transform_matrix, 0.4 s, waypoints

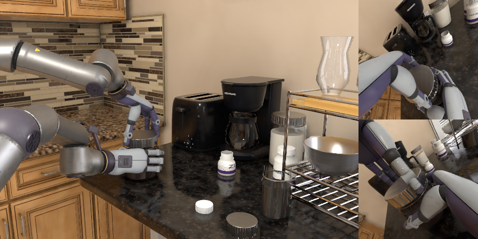R 568 347 57, 48 81 -33, 86 -50 1, 106, tips 16 -11 136, 29 120 134, 6 113 138, -17 113 134. L 572 336 124, 1 0 -100, -91 -42 -1, 101, tips 16 9 137, 28 -107 139, 6 -109 138, -17 -104 134. Camera 253 -624 413, 41 88 -23, 91 -42 0
right matrix: 0.161 0.863 0.478 0.568 0.290 -0.505 0.813 0.347 0.943 0.008 -0.332 0.057; gripper: 0.106; thumb: 0.016 -0.011 0.136; index: 0.029 0.120 0.134; middle: 0.006 0.113 0.138; ring: -0.017 0.113 0.134
left matrix: 0.419 -0.908 0.006 0.572 -0.908 -0.419 0.003 0.336 -0.001 -0.006 -1.000 0.124; gripper: 0.101; thumb: 0.016 0.009 0.137; index: 0.028 -0.107 0.139; middle: 0.006 -0.109 0.138; ring: -0.017 -0.104 0.134

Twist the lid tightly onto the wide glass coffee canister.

right matrix: 0.162 0.865 0.475 0.568 0.293 -0.502 0.814 0.348 0.942 0.007 -0.334 0.057; gripper: 0.095; thumb: 0.017 0.016 0.140; index: 0.029 0.104 0.138; middle: 0.005 0.102 0.139; ring: -0.017 0.106 0.135
left matrix: -0.016 -1.000 0.010 0.571 -1.000 0.016 0.003 0.335 -0.003 -0.010 -1.000 0.121; gripper: 0.085; thumb: 0.017 -0.020 0.141; index: 0.028 -0.090 0.140; middle: 0.004 -0.097 0.138; ring: -0.019 -0.100 0.134
